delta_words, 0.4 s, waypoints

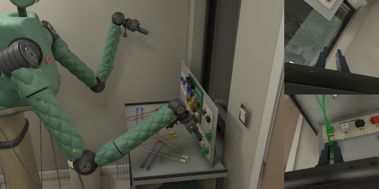R 272 807 1183, 57 82 6, -11 0 99, 11. L 19 442 1870, 87 48 11, -30 34 89, 24. Base. Camera 983, -1 44 90, 100 2 0

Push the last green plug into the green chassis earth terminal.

R right 7 up 1 near 1 tipaway 0 close 10 L tipaway 0 B500500500
